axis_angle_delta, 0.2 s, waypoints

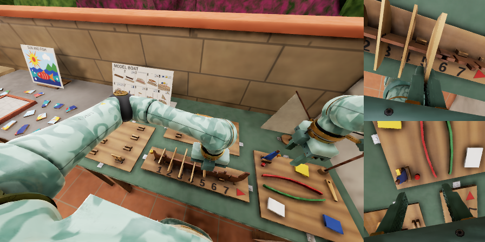R 454 -295 169, 0 0 -100, -100 -2 0, 55. L 340 -6 118, 0 1 -100, 7 -100 -1, 4. Base. Head 17 47. Camera 139 23 571, 65 20 -73, 29 -96 0

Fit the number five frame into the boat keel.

right position: 0.0 0.0 0.0
left position: 0.0 -0.8 -1.4; rotation: -0.15 -0.03 -0.99 3.2; gripper: 0.0
base: 0.0 0.0 0.0
